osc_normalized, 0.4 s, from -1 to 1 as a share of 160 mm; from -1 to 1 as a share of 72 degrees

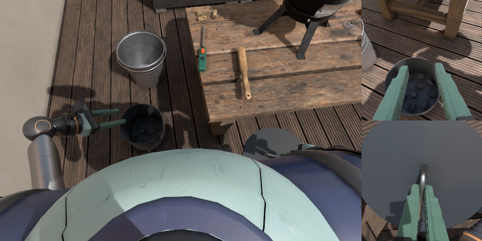R 136 -399 377, 15 -4 -99, -91 39 -16, 7. L 360 185 439, 35 -65 -68, -88 -48 0, 40. Camera 96 -8 1005, 36 -5 -93, -14 -99 0

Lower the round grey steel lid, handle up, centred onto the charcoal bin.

[0.025, -0.037, 0.486, 0.041, -0.027, 0.082, 1.00, 0.000, 0.000, 0.000, 0.000, 0.000, 0.000, 0.00]
